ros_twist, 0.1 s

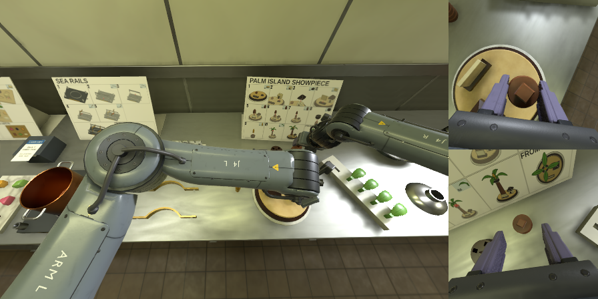R 616 -361 97, 45 -15 -88, -31 -95 0, 58. L 391 -276 123, 13 -47 -87, -96 -28 0, 45. Base. Camera 231 -2 636, 56 -1 -83, -2 -100 0

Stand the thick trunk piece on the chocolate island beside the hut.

right_twist: {linear: {x: 0.000, y: 0.000, z: 0.000}, angular: {x: 0.00, y: 0.00, z: 0.00}}
right_gripper: {position: 0.058}
left_twist: {linear: {x: 0.009, y: -0.017, z: -0.063}, angular: {x: 0.02, y: -0.02, z: 0.10}}
left_gripper: {position: 0.039}
cmd_vel: {linear: {x: 0.000, y: 0.000}, angular: {z: 0.00}}
